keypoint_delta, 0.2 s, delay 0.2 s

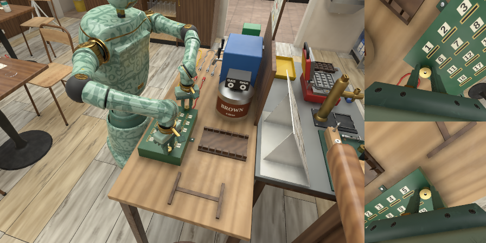R -53 693 553, 1 100 -2, -61 0 -79, 26. L 25 695 822, 0 100 0, -98 0 -21, 27. Base. Camera 769, 0 69 72, 100 0 0

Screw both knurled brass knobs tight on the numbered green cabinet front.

R498501501511499468490500537 L498500500518499534488499468 B500500500
